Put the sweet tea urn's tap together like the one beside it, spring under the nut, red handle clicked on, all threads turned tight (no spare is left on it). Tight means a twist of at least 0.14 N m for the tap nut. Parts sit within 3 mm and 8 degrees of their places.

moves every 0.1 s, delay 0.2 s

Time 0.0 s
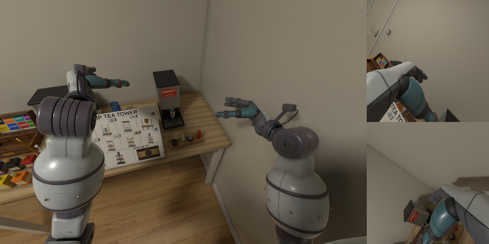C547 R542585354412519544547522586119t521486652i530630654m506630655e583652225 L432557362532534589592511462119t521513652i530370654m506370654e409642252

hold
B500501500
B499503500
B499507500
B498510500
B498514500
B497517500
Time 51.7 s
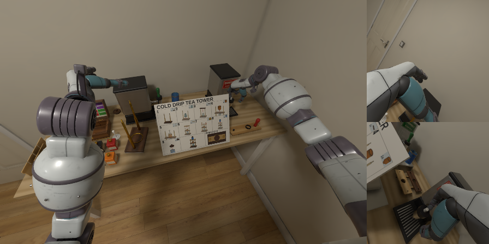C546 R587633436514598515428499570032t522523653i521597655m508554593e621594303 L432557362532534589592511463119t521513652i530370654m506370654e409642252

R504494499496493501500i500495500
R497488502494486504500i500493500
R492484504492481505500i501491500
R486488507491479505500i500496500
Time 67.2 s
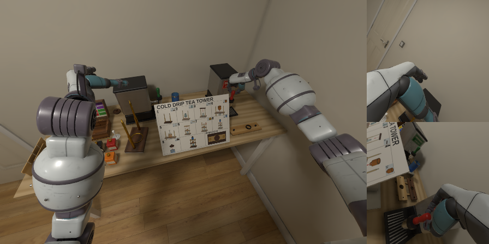C547 R580622438512594531417493555006t518539652i524574655m509556578e622592303 L432557362532534589592511462119t521513652i530370654m506370654e409642252

R501500500t507531488i506468485m500500499
R501498500t506525492i504474490m500500498
R501496500t505518495i504480493
R501495500t503511497i502487496
R500494500t502508498i501491498
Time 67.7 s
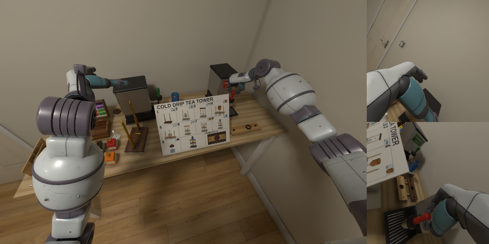C547 R580622438513594531417493555007t519538652i524574655m509556577e622591303 L432557362532534589592511462119t521513652i530370654m506370654e409641252

Rt501507498i500493498m500500501
Rt501506499i501494499
Rt500504499i501496498m500500502
Ri501496499m500499503
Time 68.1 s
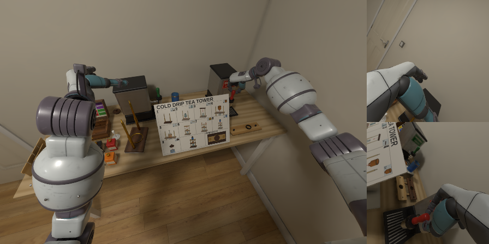C547 R580620439513594531417493555007t520537653i524574655m509556577e622591303 L432557362532534589592511462119t521513652i530370654m506370654e409641252

Rt500503499i500497499m500499504
Rt500501500i500498500m500500501
R500500499500501500500t500501500i500499500m500501498
R500500499500502500500t500499500i501500500m500500498
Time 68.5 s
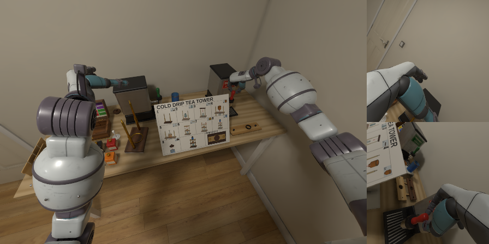C547 R580620439513594531417493555008t520537653i524575655m509555581e622591303 L432557362532534589592511462119t521513652i530370654m506370654e409641252

Ri500501500m500500498
R500501500t500499500
Rt500499500i499501500
R500498500t500495500i499504500
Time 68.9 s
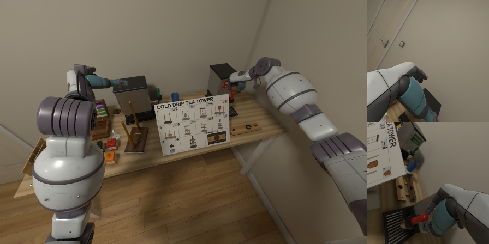C547 R580620438513594531418493556010t520536653i524576655m509556578e623591303 L432557362532534589592511462119t521513652i530370654m506370654e409641252

R500492500500498500500t501492500i499510499m500497504
R501484499t501490500i498513499m500499509
R502476498t501489500i498513499m500500507
R506470494t501490500i499511500m500500508e510486501
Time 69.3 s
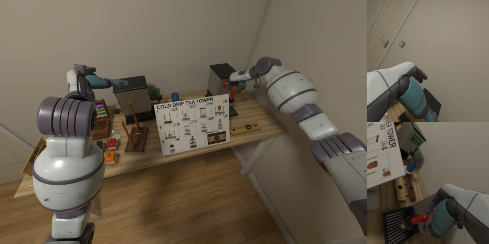C547 R580617438513594531417493555020t520529653i523584654m509554582e623590304 L432557362532534589592511462119t521513652i530370654m506370654e409641252

R512467488m500500507e516485495
R519466481t501498500e522486489
R525466475m500501503
R528466473m500500502
